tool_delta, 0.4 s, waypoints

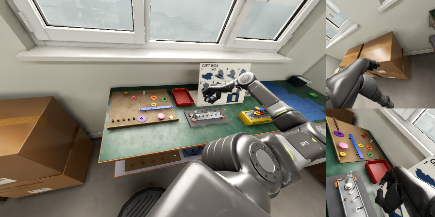R 327 437 511, -10 99 1, -77 -9 64, 1, tips 17 35 106, 19 56 108, 7 45 63, -10 43 56, -22 41 51. L -447 311 16, 0 100 0, 71 0 -70, 96, tips 15 12 123, 21 -106 124, 4 -106 125, -13 -107 122, -28 -104 102. Base. Head -46 41. Camera 559, 7 73 68, 99 -10 0

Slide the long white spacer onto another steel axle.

R485434498500501498499t501506498i501494497m500500500r500500500l500500500 L500500500 B500500500
